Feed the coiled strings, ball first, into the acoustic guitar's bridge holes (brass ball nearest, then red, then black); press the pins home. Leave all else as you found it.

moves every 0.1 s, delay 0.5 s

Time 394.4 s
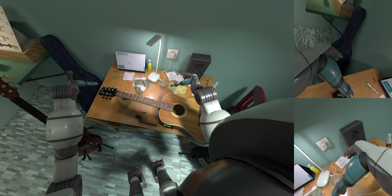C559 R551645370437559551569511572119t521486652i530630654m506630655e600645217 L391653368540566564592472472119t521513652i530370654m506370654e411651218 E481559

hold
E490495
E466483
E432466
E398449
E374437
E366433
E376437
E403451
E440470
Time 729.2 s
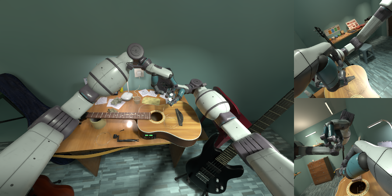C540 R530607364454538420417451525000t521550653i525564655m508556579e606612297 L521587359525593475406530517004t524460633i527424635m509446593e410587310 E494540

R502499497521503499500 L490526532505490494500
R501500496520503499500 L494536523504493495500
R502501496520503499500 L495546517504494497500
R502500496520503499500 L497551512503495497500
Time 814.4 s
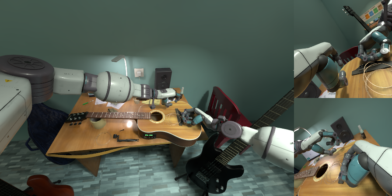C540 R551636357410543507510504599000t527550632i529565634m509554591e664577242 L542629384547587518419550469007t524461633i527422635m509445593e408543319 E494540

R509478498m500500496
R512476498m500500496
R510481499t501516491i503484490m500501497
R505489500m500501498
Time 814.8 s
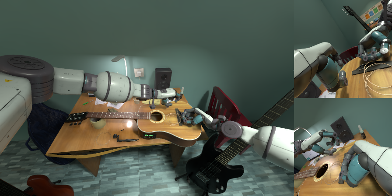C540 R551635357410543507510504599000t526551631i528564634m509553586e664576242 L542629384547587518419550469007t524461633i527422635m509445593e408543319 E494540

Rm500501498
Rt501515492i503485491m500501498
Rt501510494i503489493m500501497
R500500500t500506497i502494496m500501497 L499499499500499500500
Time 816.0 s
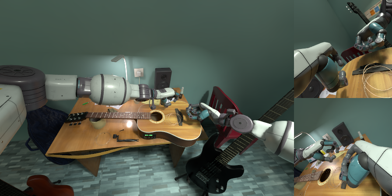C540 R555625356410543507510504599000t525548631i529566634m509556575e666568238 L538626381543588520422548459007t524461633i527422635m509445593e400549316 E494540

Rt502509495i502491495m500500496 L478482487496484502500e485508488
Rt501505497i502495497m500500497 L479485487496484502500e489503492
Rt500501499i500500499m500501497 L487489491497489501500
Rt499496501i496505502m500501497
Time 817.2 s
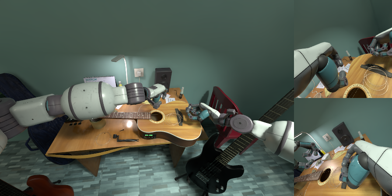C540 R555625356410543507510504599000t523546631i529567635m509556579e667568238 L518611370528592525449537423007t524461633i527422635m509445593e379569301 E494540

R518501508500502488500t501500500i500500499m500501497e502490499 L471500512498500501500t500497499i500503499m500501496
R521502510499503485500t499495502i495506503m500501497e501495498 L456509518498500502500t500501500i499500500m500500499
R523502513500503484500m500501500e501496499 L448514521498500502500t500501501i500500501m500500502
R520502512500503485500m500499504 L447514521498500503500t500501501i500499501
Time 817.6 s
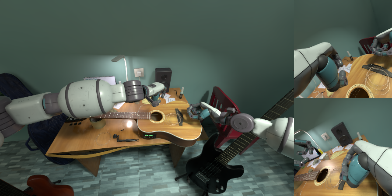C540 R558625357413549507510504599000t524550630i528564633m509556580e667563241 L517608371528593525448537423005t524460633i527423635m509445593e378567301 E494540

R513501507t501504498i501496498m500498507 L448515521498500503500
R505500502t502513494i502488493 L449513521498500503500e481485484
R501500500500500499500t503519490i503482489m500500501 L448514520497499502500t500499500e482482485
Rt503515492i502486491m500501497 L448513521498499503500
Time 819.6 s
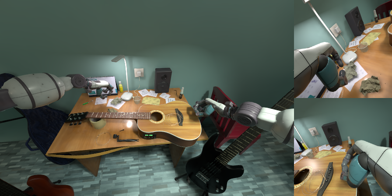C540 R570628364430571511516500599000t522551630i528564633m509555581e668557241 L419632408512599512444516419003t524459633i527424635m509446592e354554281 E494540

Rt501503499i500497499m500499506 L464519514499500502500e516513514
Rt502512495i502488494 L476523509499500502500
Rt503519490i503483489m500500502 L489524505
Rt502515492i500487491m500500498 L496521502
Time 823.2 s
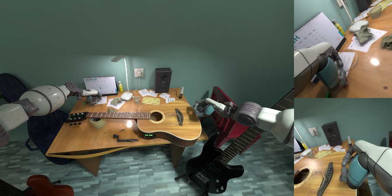C540 R570627363430571511516500599000t523546631i529568635m509555579e668557241 L387660420505600507444508418004t525460635i527424635m509446592e368574290 E494540

Rt502500499i501500499m500501497
Rt501496501i496505502m500501497 L500503500
Rt500495502i497505503m500501499
Rm500499503
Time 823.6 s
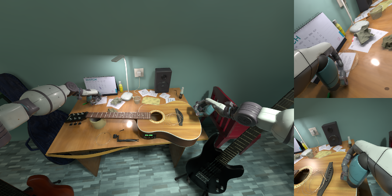C540 R570627364430571511516500599000t522551630i529563633m509555582e668557241 L387660421505600507444508418004t525460634i527424635m509446592e368574291 E494540

Rt501503499i500497499m500499506
Rt502512494i501488493m500499506 L499502500
Rt504518491i503482489m500500502 L499498500t500501501
Rt503515492i501486491m500501498 L500495501
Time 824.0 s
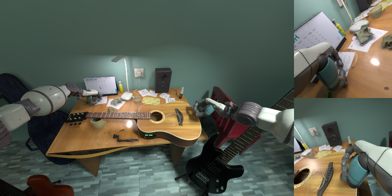C540 R570627364430571511516500599000t523549630i530566633m509556577e668557242 L387661421505600507444509418003t524458633i527424635m509446592e369575291 E494540

Rt502510495i499493496m500500496 L501496502
Rt503505497i502496497m500500497 L502498502
Rt502501499i501500499m500501497 L501502502
Rt500496501i496505502m500501497 L500503501
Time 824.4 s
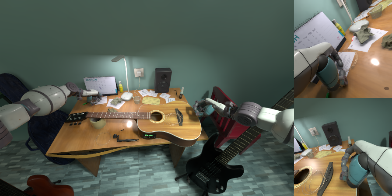C540 R570627364430571511516500599000t524550630i533563633m509555583e668557241 L387661421505600507444508418002t524458633i527424635m509446592e369575291 E494540

Rt500495502i497505503m500501499 L500505500
Ri499503502m500499503 L500505500
Rt501503499i500496498m500499506
Rt503512494i502488493m500499505
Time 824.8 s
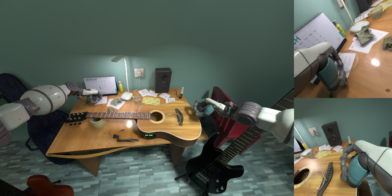C540 R570627364430571511516500599000t523551630i533563632m509555579e668557241 L388660421505600507444509418003t524459634i527424635m509446592e369574291 E494540

Rt504519490i503483489m500500502 L500503500
Rt503515492i501487492m500500498
Rt502510495i498493496m500500496 Li500501500
Rt503505497i502495497 Lt500497501i500504500
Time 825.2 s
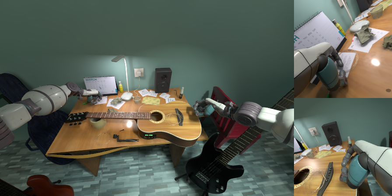C540 R570627364430571511516500599000t523546632i529568635m509556579e668557241 L388661421505600507444509418003t524458633i527424635m509446592e370575292 E494540

Rt502500499i501500499m500501497 Lt500496501i500505500
Rt501496501i496505502m500501497 Li501505500
Rt501495502i497505503m500501499 Lt500497501i501505500
Rm500499503 Lt500498501i501505500
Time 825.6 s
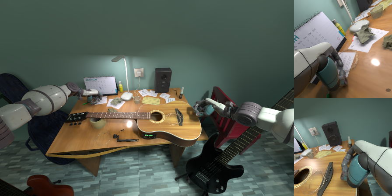C540 R570627364430571511516500599000t521551630i528563633m509555581e668557241 L387661421505600507444509417003t524458633i527424635m509446592e370575292 E494540

Rt501503499i500497499m500499506 Lt500497500i500505500
Rt502512494i501489493 Lt500497500i500505499
Rt503518490i502483489m500500502 Lt500496500i501505499
Rt503515492i501487491m500500498 Lt500500499i500501500
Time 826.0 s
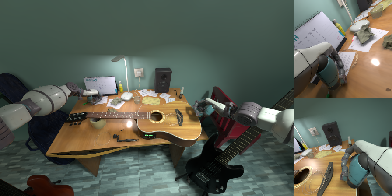C540 R570627364430571511516500599000t523549631i531565633m509556577e668557241 L387661421505600507444509417000t524454633i527430636m509446592e370575292 E494540

Rt502510495i498493496m500500496 Lt501497498i501503498m500500498
Rt503505497i502495497 Li501504498m500501496
Rt502501499i501499499m500501497
Rt501496501i498504502m500501497 Lt500496499m500500496
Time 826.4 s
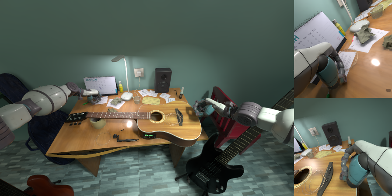C540 R570627364430571511516500599000t524550630i531564633m509555582e668557241 L387661421505600507444509418000t524452633i528434636m509446592e370575292 E494540

Rt500495501i498505502m500501499 Lm500500496
Rm500499503 Lm500500496
Rt501503499i500497498m500499506
Rt502512495i501488494 Lm500500496
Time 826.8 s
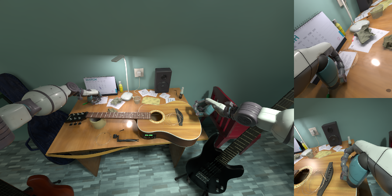C540 R570627364430571511516500599000t523551630i532563633m509555579e668557241 L387661421505600507444509417000t524452633i528434635m509446590e370575291 E494540

Rt504519491i503483490m500500502 L500502500
Rt503515492m500500498 L500499500
Rt502510495i498492495m500500496 L500496499m500498498
Rt503505497i503495497 L500490499
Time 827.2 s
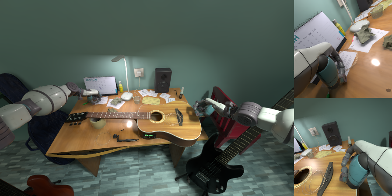C540 R570627364430571511516500599000t523546631i530568635m509556579e668557241 L387661421505600507444509417000t524452633i528434636m509446585e370575292 E494540

Rt502501499i502500499m500501497 L500483500
Rt501496501i500504502m500501497 L501474500e491483497
Rt500495501i498505502m500501499 L501472500e491481497
Rm500499503 L500480500
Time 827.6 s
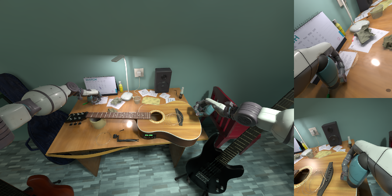C540 R570627364430571511516500599000t522551630i528563633m509555581e668557241 L388661421505600507444509418000t524452633i528434636m509446582e370575291 E494540

Rt501503499i500497498m500499506
Rt502512495i502488494
Rt504519491i503483489m500500502
Rt503515492i501488493m500500499
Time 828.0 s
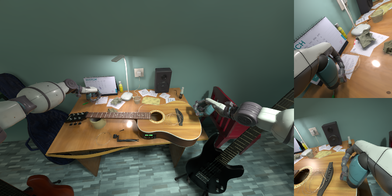C540 R570627364430571511516500599000t523549631i530566634m509556577e668557241 L388653421505600507444509417000t524452633i528434636m509444580e367571290 E494540

Rt503511495i498492497
Rt501495511i498510515m500500501
Rt498468523i495543524m499499506
Rt496442521i492561519m499499509
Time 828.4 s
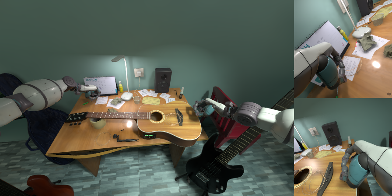C540 R570627364430571511516500599000t523550630i533563633m509555582e668557241 L388650421505600507444508417000t524452633i528434636m509444580e365568290 E494540

Rt498443510i494553504m500499509
Rt499464499i497526496m500500506
Rt502483496i498511496
Ri498508497
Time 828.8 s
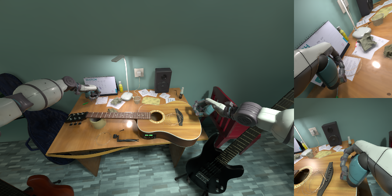C540 R570627364430571511516500599000t523549636i532567642m509555582e668557241 L388650421505600507444509418000t524452633i528434636m509444580e365568290 E494540

hold
Rt500499500
Ri500504499
Rt500501501i500503499
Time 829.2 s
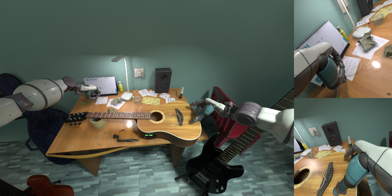C540 R570627364430571511516500599079t520490652i524623655m509554592e668557241 L388650421505600507444508418000t524452633i528434636m509444580e365568290 E494540

hold
Ri499500500
L500485500500498499500
Rt500501500 L500462500501496498500
L499443500501495498500e482469490
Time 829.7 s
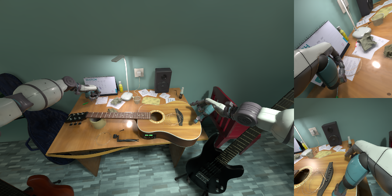C540 R570627364430571511516500599086t521484651i522628654m508554592e668557241 L388650421505600507444508418000t524452633i528434636m509444580e365568290 E494540

L500439499501495497500e483466490
L500439499501494497500
L500440499501494497500
L500440500501494497500e489471492
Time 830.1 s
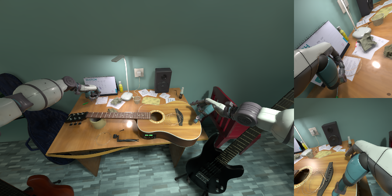C540 R570628363430571511516500599086t521485652i522630653m508554592e668557241 L388649421505600507445509417000t524452633i528434636m509444580e365567289 E494540

L500439500501495497500e491470492
L500439500501495497500e493471493
L500440499500494497500e494474492
L502439499500494497500e496473494
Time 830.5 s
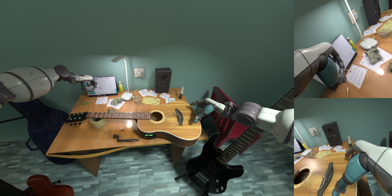C540 R570627364430571511516500599085t521486651i521630653m508554592e668557241 L388626421508599509452512413000t524452633i528434636m509444580e358555285 E494540

L501441498500495497500e497474495
L503439499501496497500e498475494
L503440498501496498500e499475495
L504440498500496498500e502474498
